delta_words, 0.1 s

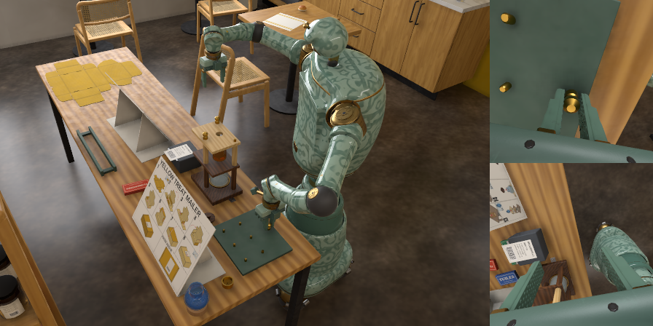R -101 944 1653, 0 100 0, 84 0 54, 79. L 145 1261 1103, 1 100 0, 84 0 55, 20. Base. Camera 1292, 3 65 76, 100 -4 0

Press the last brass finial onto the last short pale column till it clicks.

R right 0 L right 0 close 8 B500500500
